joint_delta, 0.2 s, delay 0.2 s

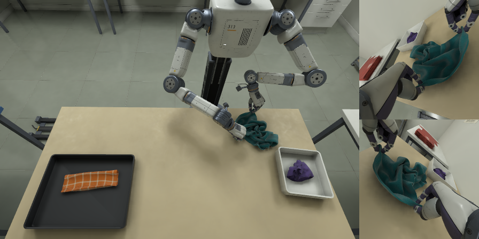R joints 42 20 -60 85 67 -57 -35, 514 32 57, 2 7 -100, 17 98 7, 0, tips 16 38 123, 16 55 124, 6 45 63, -10 43 56, -22 42 51. L joints 49 40 -107 133 6 -112 129, 329 165 57, 6 4 -100, -84 -53 -7, 0, tips 15 -39 124, 16 -55 124, 7 -45 63, -10 -43 56, -22 -42 51. Torso joints 777. Base. Camera 1004 -307 992, -54 1 -84, -1 100 2

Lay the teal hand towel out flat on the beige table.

R499536510570466507601501t501513496i502488495m500500500r500500500l501499500 L532514514533515492468500t501486495i502512495m500500500r500500500l500500500 T501 B500500500
